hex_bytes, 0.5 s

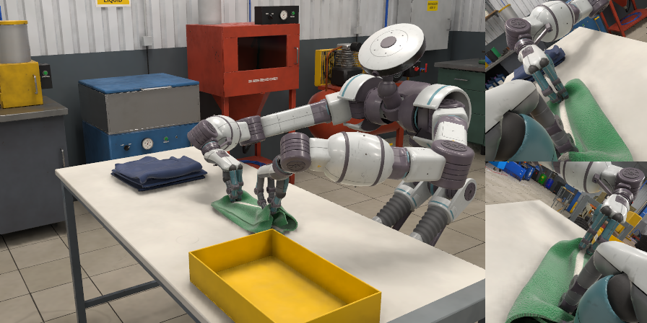R -33 621 1684, 16 96 -24, 51 -29 -81, 5, tips 22 39 154, 30 64 155, 5 64 155. L 74 582 1496, -8 99 14, 52 16 -84, 1, tips 20 -39 154, 30 -61 155, 5 -61 155. Base. Camera 658, 0 29 96, 100 1 0

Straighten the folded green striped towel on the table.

800800800800800800FF780080080080080080080080080080083D8A1896805802FFF800800800800800800800800800800800800
